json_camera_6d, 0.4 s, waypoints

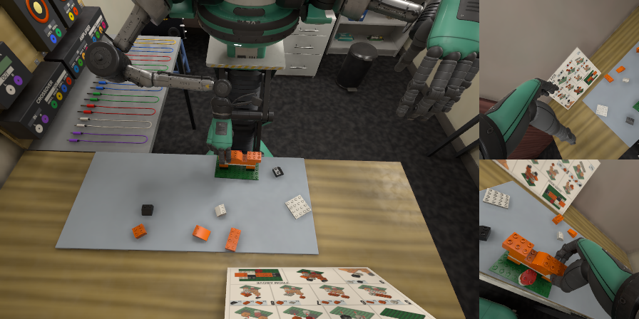R -46 -17 767, -3 53 84, -6 84 -53, 26, tips 15 26 124, 24 66 125, 6 66 124, -10 43 56, -22 42 51. L 280 -125 385, -3 53 85, 28 -81 51, 96, tips 15 12 123, 21 -106 124, 4 -106 125, -13 -107 122, -28 -104 102. Base. Camera 739, 3 -53 -85
{"right": {"position": [-0.046, -0.017, 0.767], "rotation": [0.998, 0.068, -0.009, -0.062, 0.843, -0.535], "gripper": 0.026, "thumb": [0.015, 0.026, 0.124], "index": [0.024, 0.066, 0.125], "middle": [0.006, 0.066, 0.124], "ring": [-0.010, 0.043, 0.056], "little": [-0.022, 0.042, 0.051]}, "left": {"position": [0.280, -0.125, 0.385], "rotation": [-0.960, -0.254, 0.121, 0.280, -0.812, 0.513], "gripper": 0.096, "thumb": [0.015, 0.012, 0.123], "index": [0.021, -0.106, 0.124], "middle": [0.004, -0.106, 0.125], "ring": [-0.013, -0.107, 0.122], "little": [-0.028, -0.104, 0.102]}, "base": [0.000, 0.000, 0.000]}

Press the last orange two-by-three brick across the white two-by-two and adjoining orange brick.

{"right": {"position": [-0.047, -0.012, 0.776], "rotation": [0.998, 0.069, -0.001, -0.059, 0.846, -0.530], "gripper": 0.011, "thumb": [0.018, 0.052, 0.115], "index": [0.022, 0.053, 0.121], "middle": [0.006, 0.055, 0.120], "ring": [-0.010, 0.043, 0.056], "little": [-0.021, 0.042, 0.051]}, "left": {"position": [0.280, -0.124, 0.385], "rotation": [-0.959, -0.254, 0.122, 0.280, -0.813, 0.511], "gripper": 0.096, "thumb": [0.015, 0.012, 0.123], "index": [0.021, -0.106, 0.124], "middle": [0.004, -0.106, 0.125], "ring": [-0.013, -0.107, 0.122], "little": [-0.028, -0.104, 0.102]}, "base": [0.000, 0.000, 0.000]}
